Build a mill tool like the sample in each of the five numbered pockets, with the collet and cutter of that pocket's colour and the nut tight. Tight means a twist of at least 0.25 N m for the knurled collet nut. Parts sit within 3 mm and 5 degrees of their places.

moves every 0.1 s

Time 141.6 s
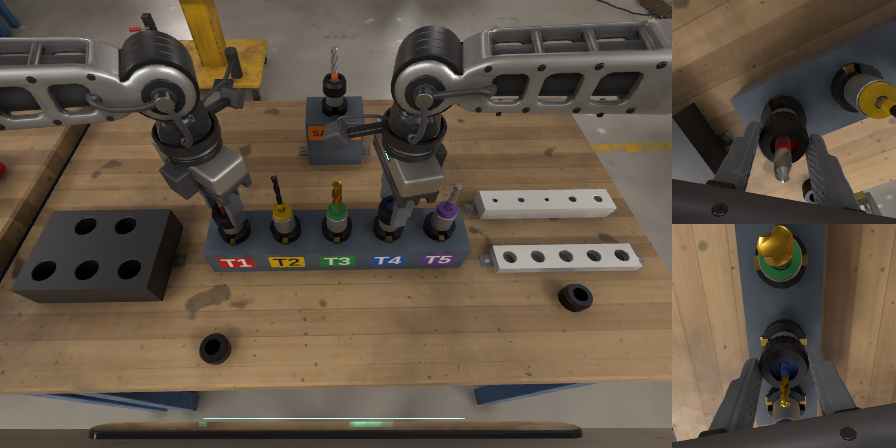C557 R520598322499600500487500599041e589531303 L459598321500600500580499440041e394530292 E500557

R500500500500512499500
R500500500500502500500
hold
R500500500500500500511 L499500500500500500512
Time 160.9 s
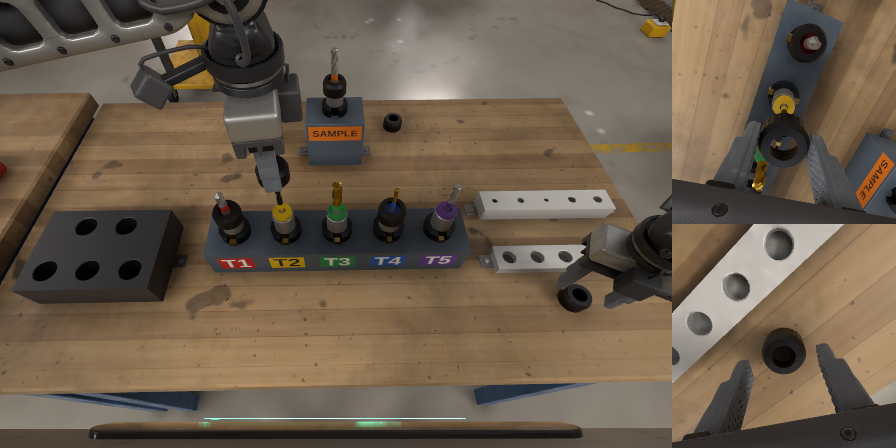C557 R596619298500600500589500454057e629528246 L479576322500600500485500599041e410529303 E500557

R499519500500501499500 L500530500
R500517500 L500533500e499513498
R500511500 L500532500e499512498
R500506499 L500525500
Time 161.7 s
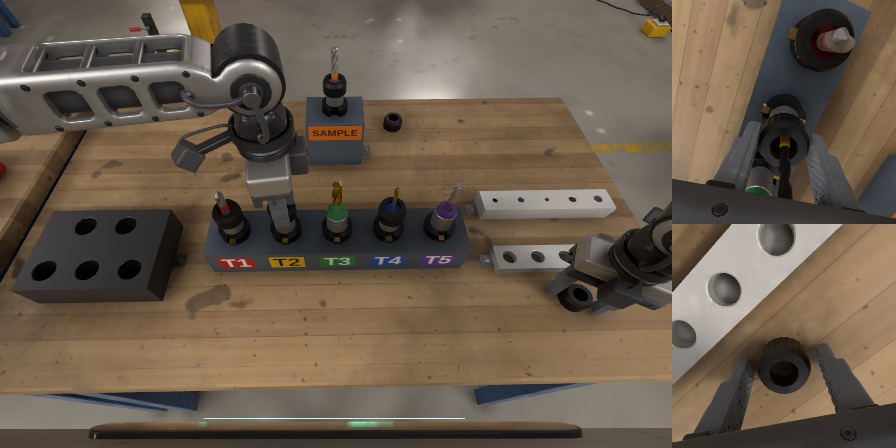C557 R595626298501600500589499454057e629529249 L480597321500600500485500599041e410538301 E500557

L500507500
L500504500
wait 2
R500500501500500500460 L500503500500500500500
R500500501500500500460
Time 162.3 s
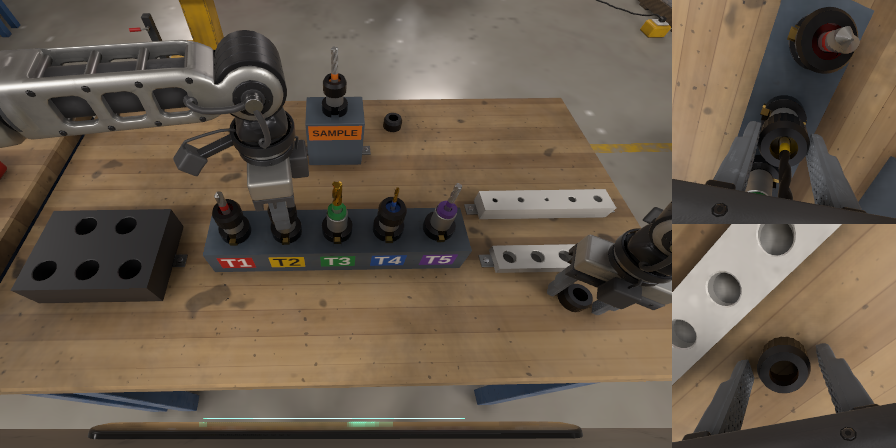C557 R595626298501600500589499454057e629529250 L480598322500600500485500599041e410539301 E500557

R500500501500500500460
R500500500500500501490
R500497500500500500490 L500503500500512500500
R501491500500500500490 L500503501500534500500
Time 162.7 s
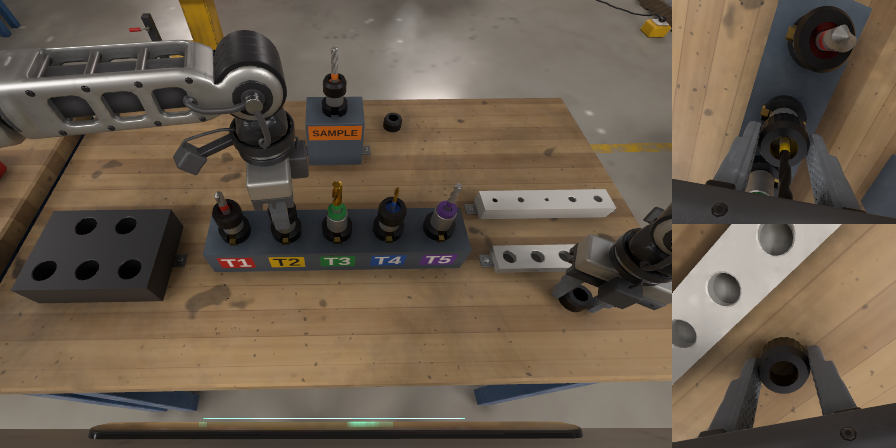C557 R595626298500600500589500454041e629529249 L480598322500600500487500599041e410538301 E500557

R497480502 L500503501500549500500
R490469505 L500503501500554500500
R481463509500499500500 L500503501500555500500
R473462513e499495513 L500503501500555500500
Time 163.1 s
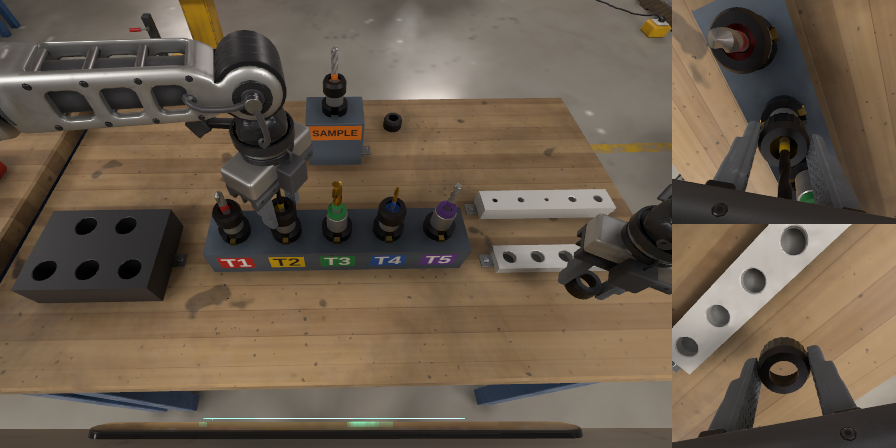C557 R591613300500600501589500454041e629527247 L480598322500600500563500578041e410536302 E500557

R466463516500499500500e497494524 L500503501500555500500
R463465517 L500503501500555500500
R462468517499499500500 L500503501500555500500
R461469518499498500500 L500503501500554500500
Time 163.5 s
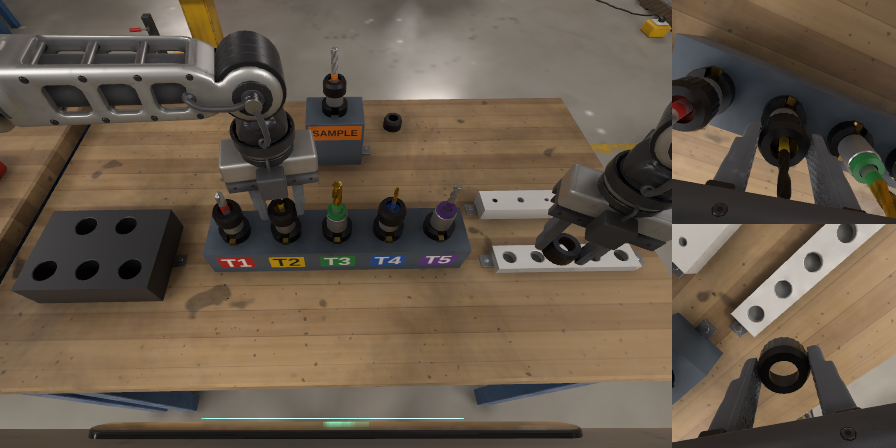C557 R576598307501600500589500455041e626525259 L480598322500600500600500507041e411534302 E500557

R459470519 L500502501500554500500
R459470519500499500500 L499502501500555500500
R459471519500499500500 L500502501500555500500
R459473520500498501500e473486539 L500502501500555500500
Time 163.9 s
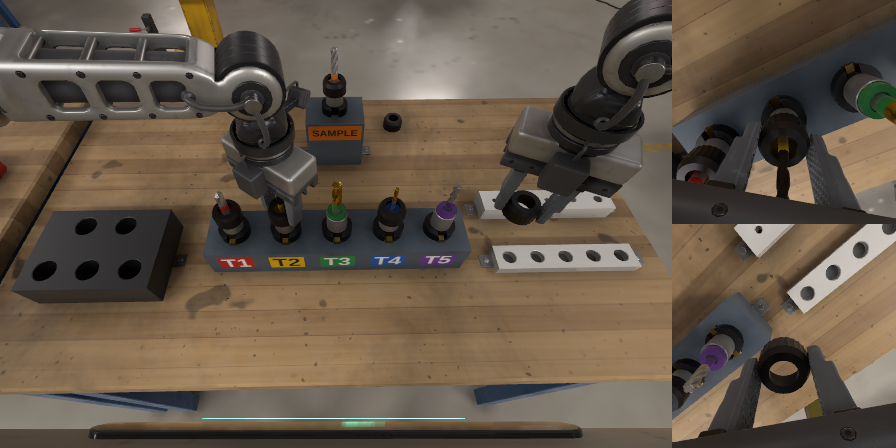C557 R558585315501600500590499457041e618521277 L480598322500600500574500432041e411532303 E500557

R460479519 L500502501500543500500e500494501
R464486517 L500502501500521500500
R473496513501499500500
R485505507
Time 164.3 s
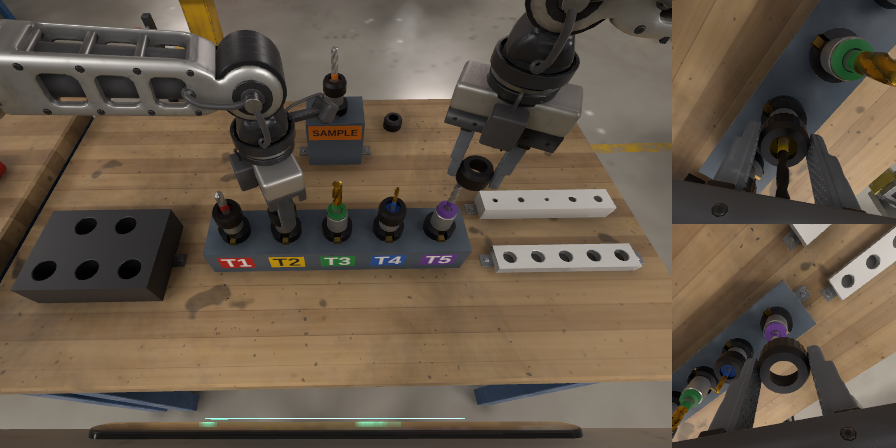C557 R542578322501600500591499459041e607517291 L480598322500600500542500409041e411530303 E500557

R494508503
hold
hold
hold
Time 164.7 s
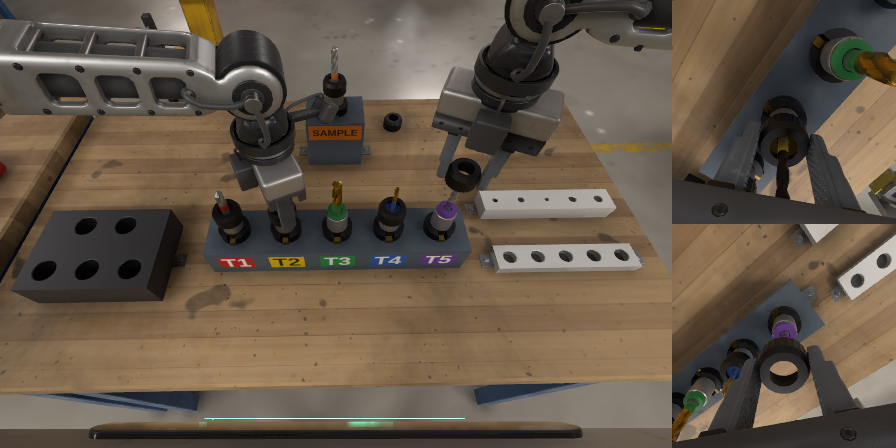C557 R541580323500600501591500459041e605518292 L480598322500600500542500409041e411530303 E500557

R501506500
R501514500499500501500
R501524500
R500530501
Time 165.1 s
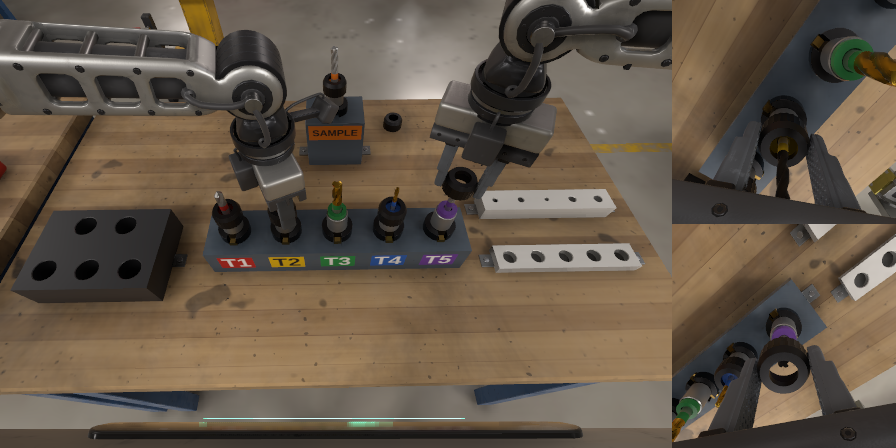C557 R541584323500600500591500459041e606521292 L480598322500600500542500409041e411530303 E500557

R500528501
R500522500
R500516500
R500512500
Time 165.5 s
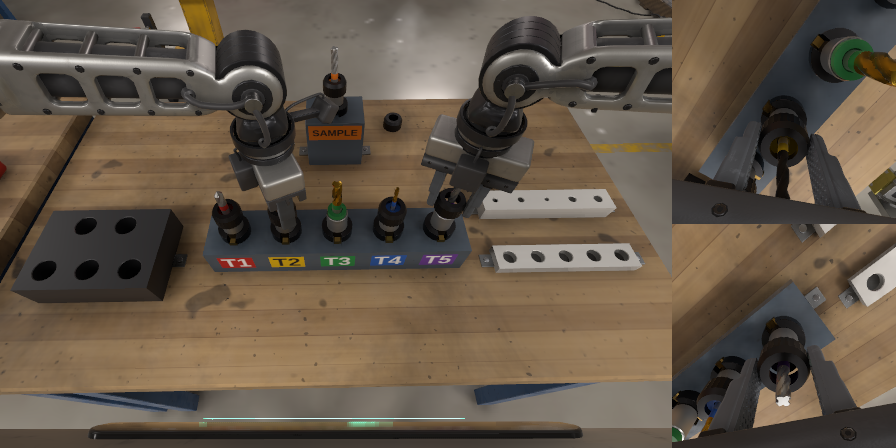C557 R541596323500600500591500459041e605526293 L480598322500600500542500409041e411530303 E500557

R500510500
R500509500
R500505501
hold
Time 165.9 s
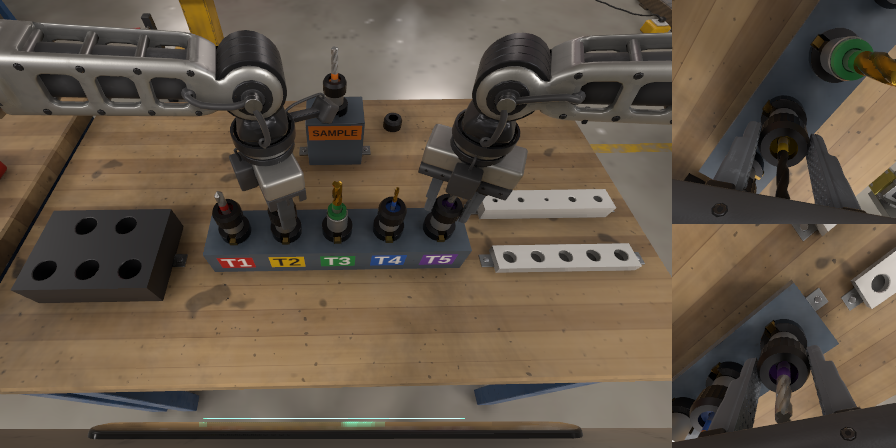C557 R541599323500600500591500459041e604527293 L480598322500600500542500409041e411531303 E500557

hold
L500502501500500500511
hold
hold
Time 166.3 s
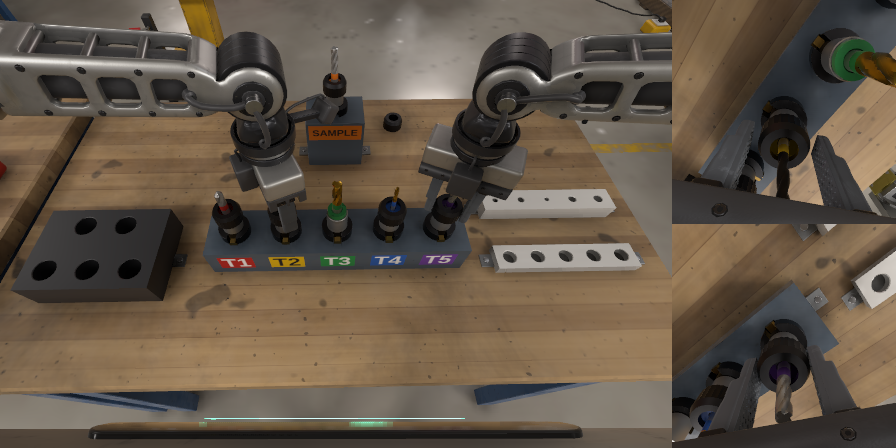C557 R541599323500600500591500459041e604527293 L480598322500600500542500409052e411531303 E500557

hold
R501504500500502500500 L499500501500497500500
R501503501500520500500 L499500501500479500500
R500503501500541500500e500502500 L500500500500458500500
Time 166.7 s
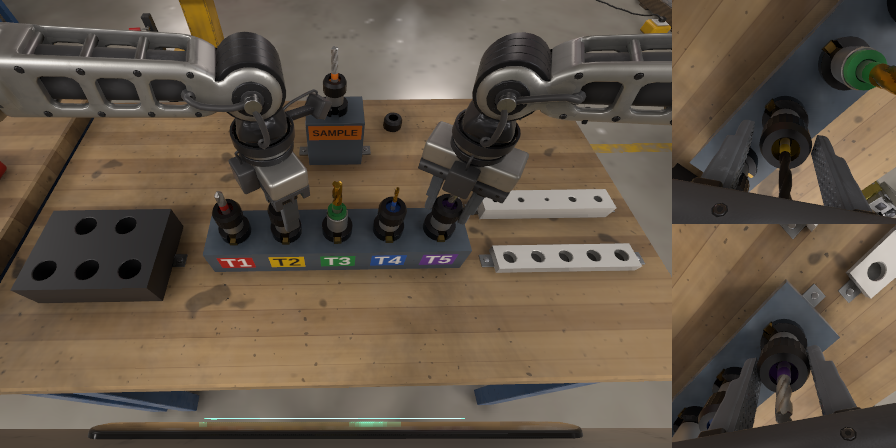C557 R541599323500600500581500441041e604527293 L480599322500600500561500421052e411531303 E500557

R500503501500552500500 L501500500500447500500
R500503501500554500500 L500500501500445500500
R500503501500554500500e500501500 L500500501500445500500
R500503501500554500500 L500500500500445500500
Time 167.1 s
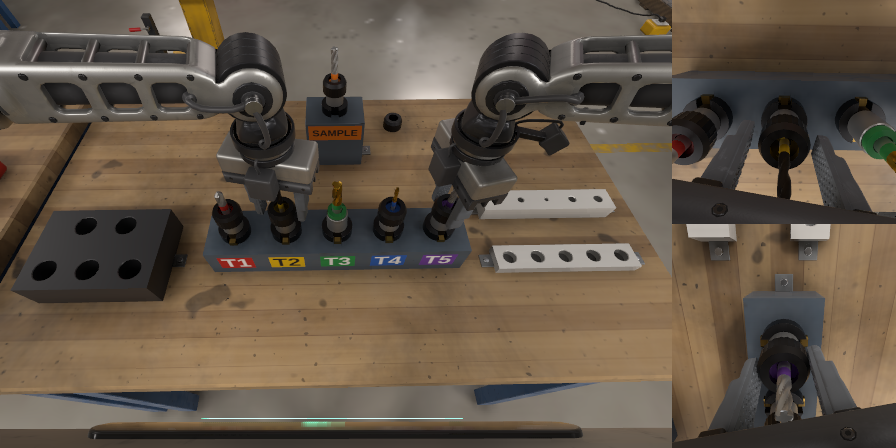C557 R541599323500600500515500401041e604528293 L480599322500600500600500491052e411533302 E500557

R500503501500555500500 L500499500500445500500
R500503501500555500500 L500499500500444500500
R500503501500554500500 L500500500500444500500
R501503501500554500500 L500500500500445500500
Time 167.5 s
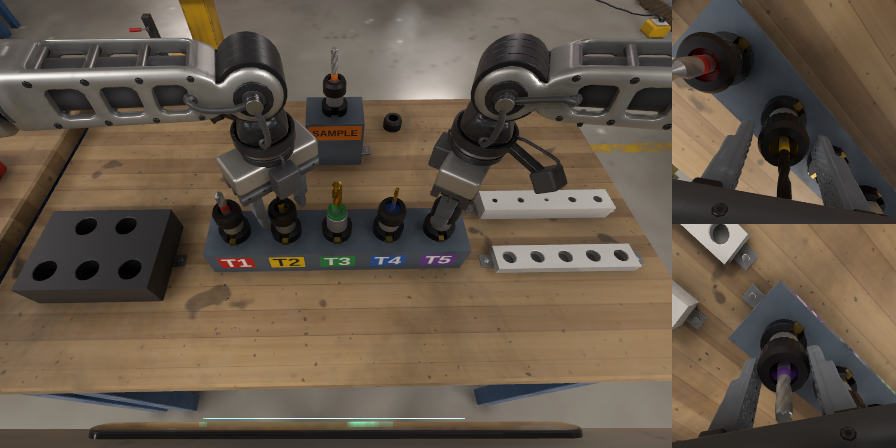C557 R541599323500600500439500421041e604530293 L480598322500600500573500568052e411536302 E500557

R501503501500554500500e501503499 L500500501500445500500
R501503501500555500500 L500500501500445500500
R501503501500555500500 L500500500500445500500e499502499
R501503501500554500500 L500500500500445500500
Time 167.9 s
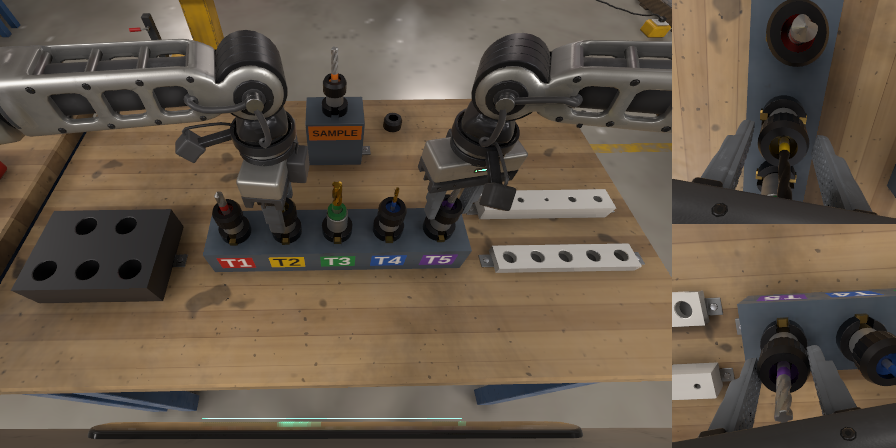C557 R541599323500600500401500490041e605531292 L480598322500600500499500600052e411538302 E500557

R501503501500554500500 L500500501500445500500
R501503501500555500500 L500500501500444500500
R501503501500555500500e501503499 L500499500500444500500
R501503501500554500500 L500499500500445500500
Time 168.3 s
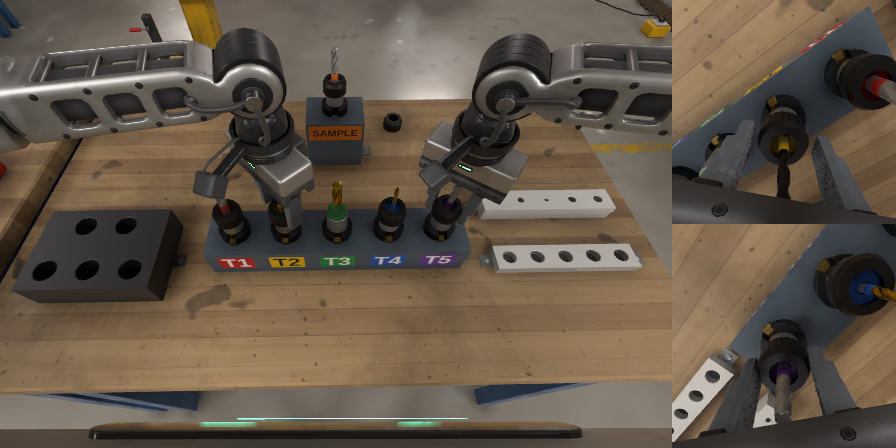C557 R541599323500600500424500565041e605533292 L479598322500600500425500566052e411540301 E500557

R501503501500554500500 L500500500500445500500
R501503501500554500500 L501500501500445500500
R501503501500555500500 L501500500500445501500
R501503501500552500500e499502500 L500500500500445501500
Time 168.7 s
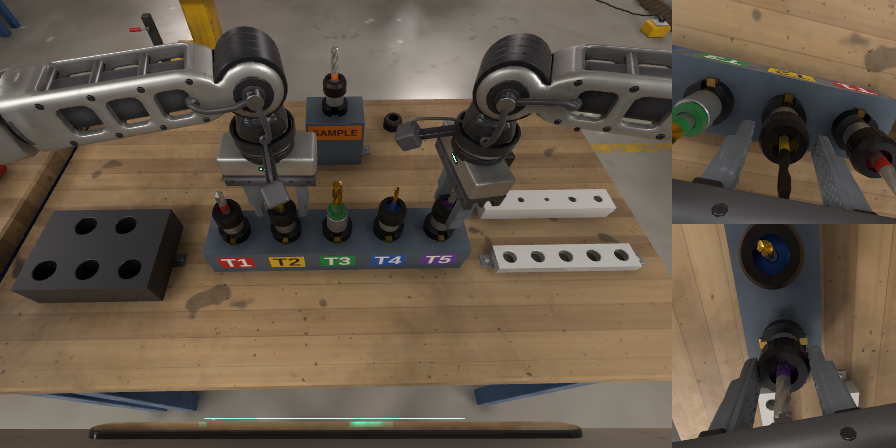C557 R541599323500600500494500600041e605535291 L480597322500600500401500489052e411543300 E500557

R501503501500534500500 L500500501500445500500
R501503501500514500500 L500500501500445500500
L500500500500445500500
L500500500500445500500e500505498
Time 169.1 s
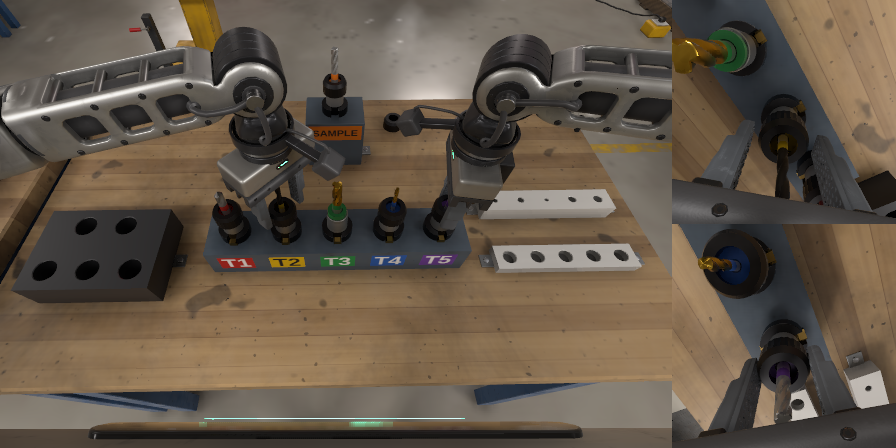C557 R541599323500600500515500599041e605535291 L480597322500600500441500419052e411547299 E500557

L500500501500444500500
L500500501500447500500
L501500500500466500500
L501500500500487500500
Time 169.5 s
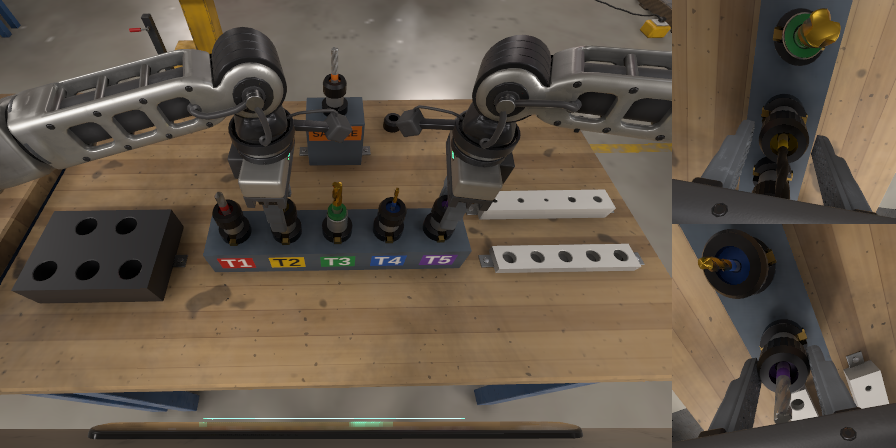C557 R541600323500600500515500599041e605535291 L480597322500600500499500400052e412550298 E500557

hold
R501503501500500500511 L500500501500500500460
L500501501499501500460
L500500501500501500460
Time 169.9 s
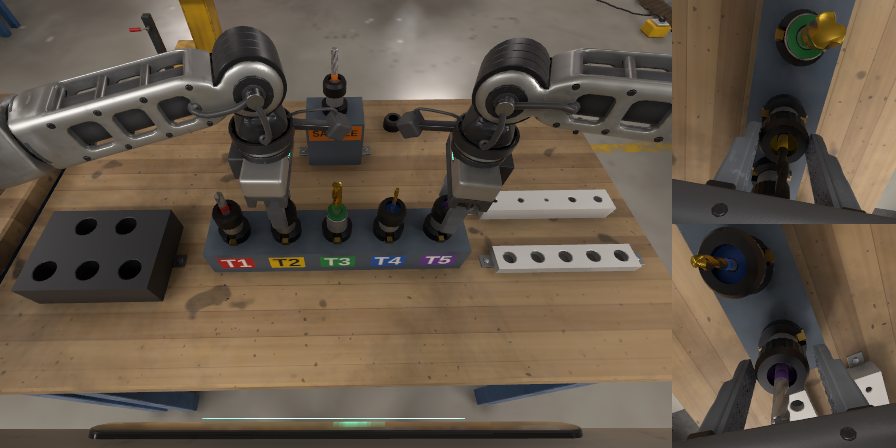C557 R541600323500600500515500599052e605535291 L480597321500600499499499400041e412550298 E500557

L500500500500500500490
R500499500500498500500 L500500500500502500490
R500499500500479500500 L500500500500521500490
R500499500500457500500 L500500500500543500500
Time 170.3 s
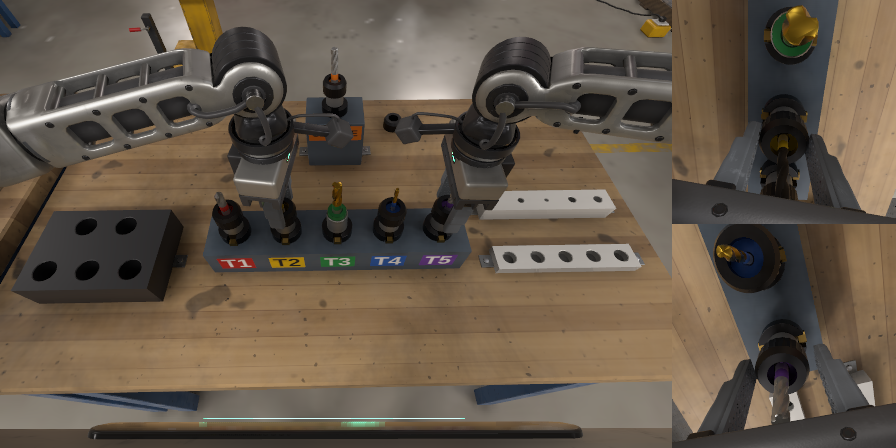C557 R541600323500600500493500600052e605535291 L480597321500600500477500403041e411549298 E500557

R500499500500447500500 L500500500500553500500
R500500500500445500500 L500500500500555500500
R499500500500445500500 L500500500500555500500
R499499500500445500500e499494502 L500500501500555500500
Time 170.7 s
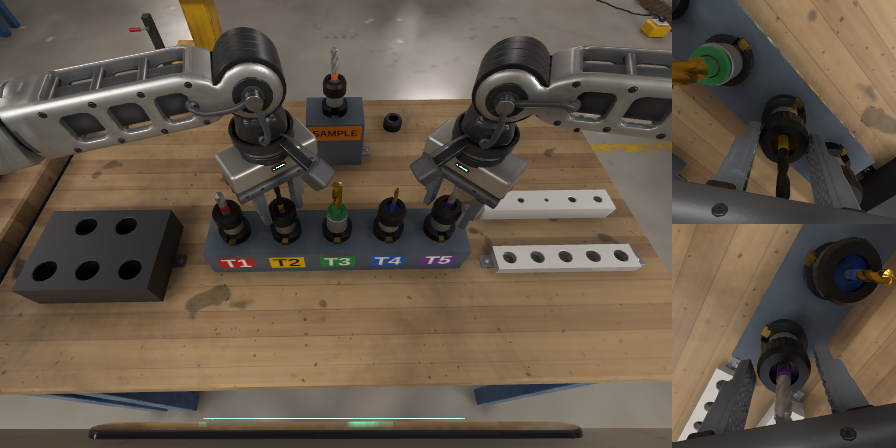C557 R541600323500600500422500562052e605534291 L480597321500600500413500450041e411546299 E500557

R500499500500445500500 L500500501500555500500
R500499500500445500500 L500500501500555500500
R500499500500445500500 L500500500500556500500
R500499500500444500500e500494501 L500500500500556500500
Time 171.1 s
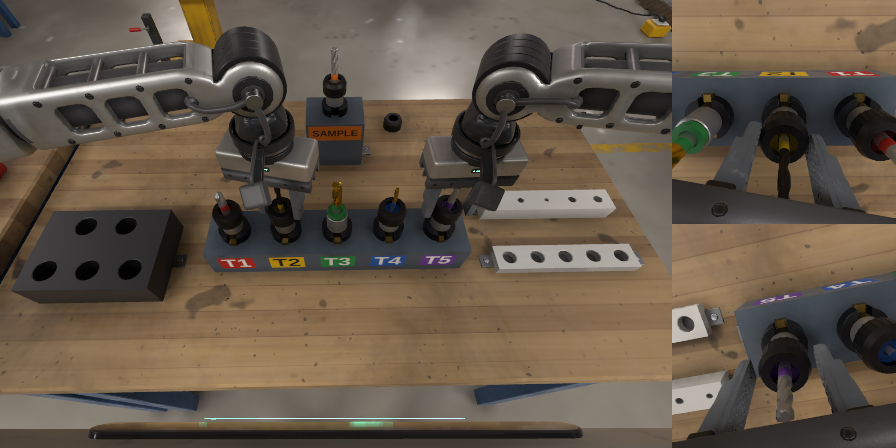C557 R541599323500600500401500484052e605532292 L480597321500600499405500531041e411543300 E500557

R500499500500444500500 L500500501500555500500
R500499500500445500500 L500500501500555500500e501490503
R500499501500445501500 L500500501501555500500
R500500500500445501500 L500500501501555500500
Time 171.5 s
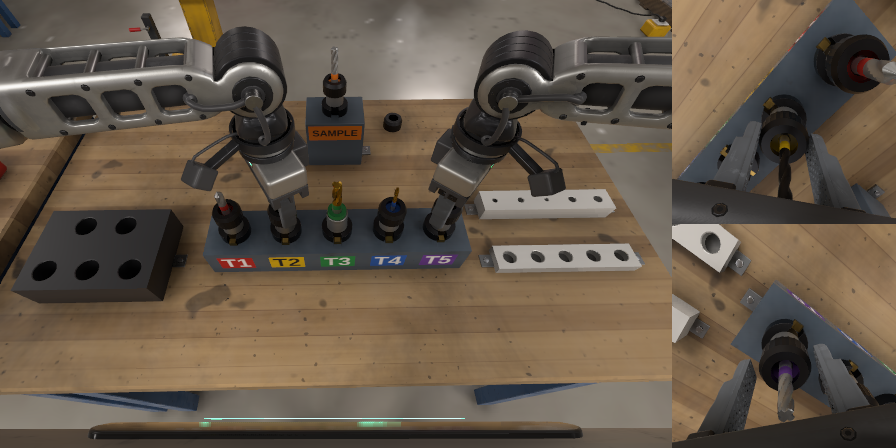C557 R541599323499600500446500416052e605530292 L480597321500600500459500591041e411539301 E500557

R500500500500445500500 L500500501500556500500
R500499500500445500500e498494502 L500500501500556500500
R500499500500445500500 L500500501500555500500
R500499501500445500500 L500500500500555500500
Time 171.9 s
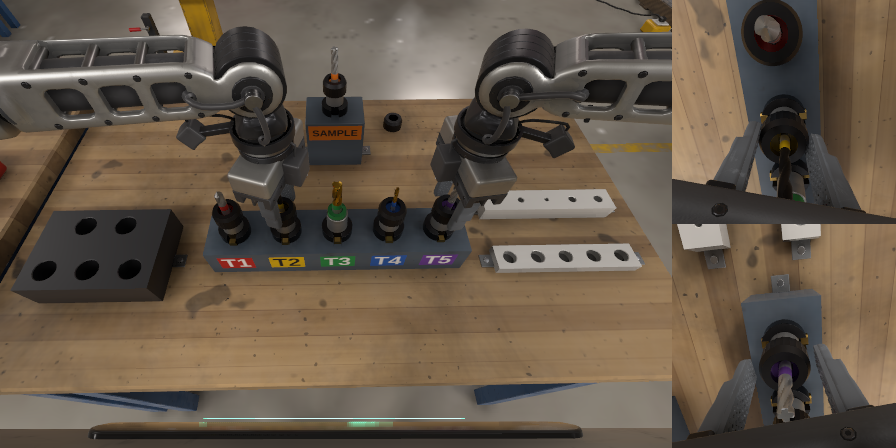C557 R541598323500600500525500403052e605528292 L480597322500600500540500592041e411537302 E500557

R500500500500445500500 L500500500500556500500
R500499500500444500500 L500500500500556500500
R500499500500444500500e499496501 L500500500500555500500
R500499500500445500500 L500500500500555500500
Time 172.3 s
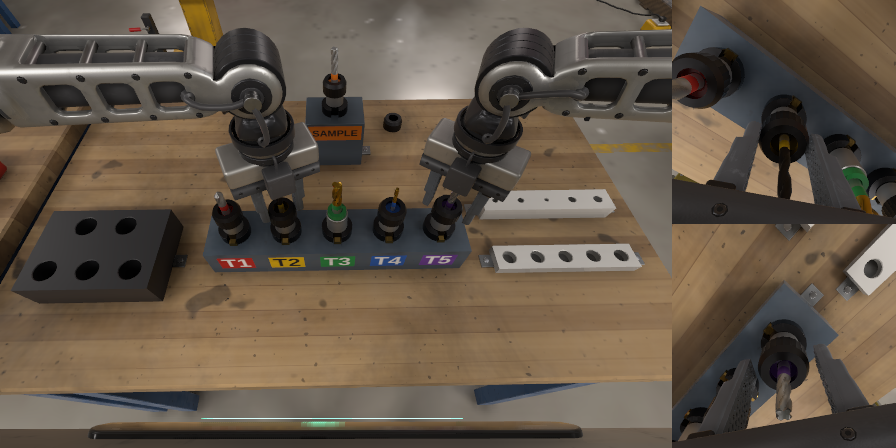C557 R541598323500600500589500454052e605527293 L480598321500600500595500532041e410535302 E500557

R500499500500445500500 L500500500500555500500
R500499500500445500500 L500500500500556500500
R500499500500445500500e499496501 L500500500500556500500
R500500500500445500500 L500500500500555500500
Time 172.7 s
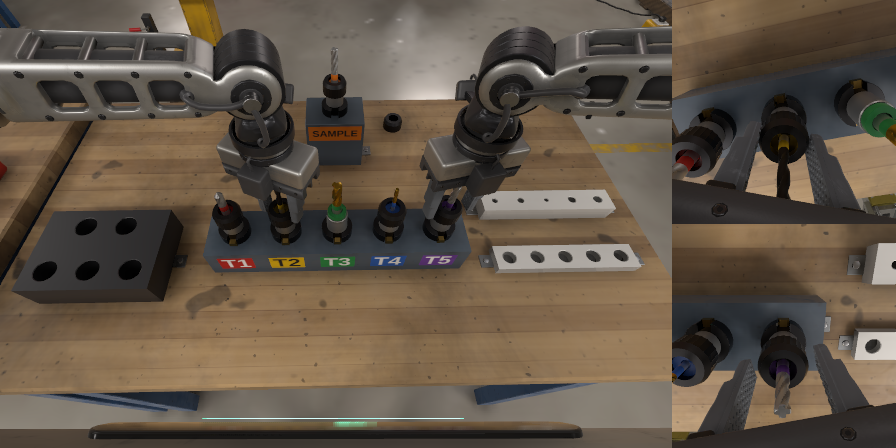C557 R541598323500600500594500535052e604526293 L480598321500600500587500451041e411533302 E500557

R500499500500444500500 L500500500500555500500
R500499500500447500500 L500500500500553500500
R500499500500466500500 L500500500500535500500
R500500500500487500500
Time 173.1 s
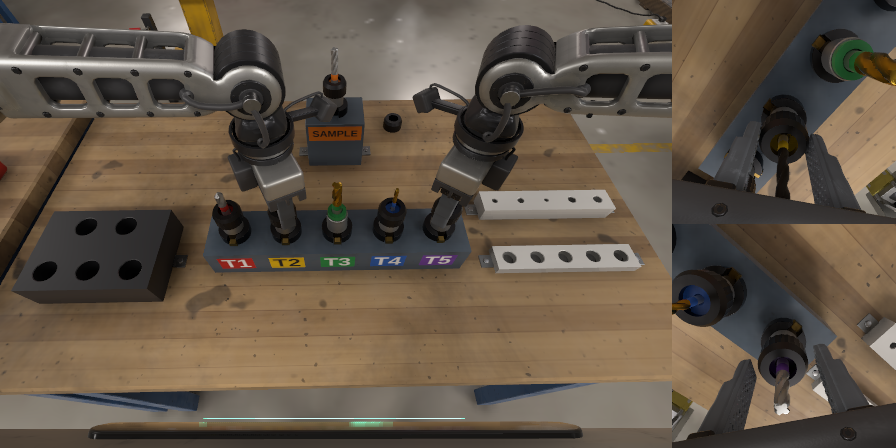C557 R541598323500600500556500583052e604525293 L480598321500600500543500410041e411531302 E500557

L500500500500502500500
hold
R500500500500501500460 L500500500500500500511
R500500500500500500460
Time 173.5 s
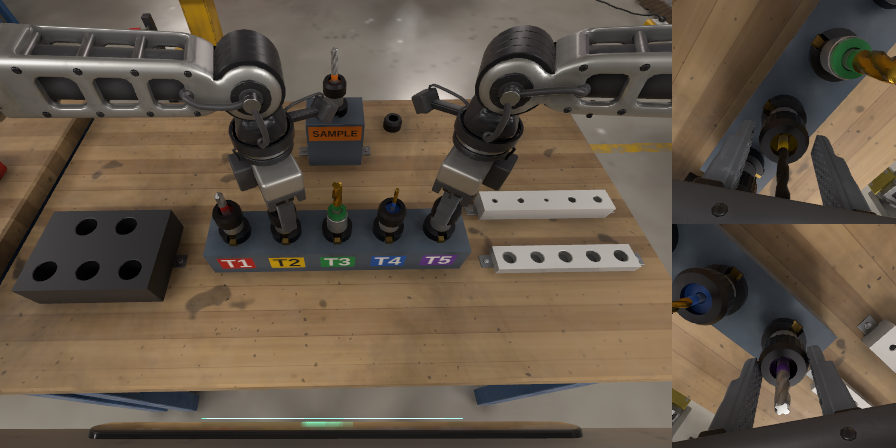C557 R541598323500600499556500583041e604525293 L480598321500600500542500409052e411531302 E500557

R500500500500500500460
hold
R500500501500503500500 L500500501500498500500
R500500501500521500500e499498501 L500500501500479500500
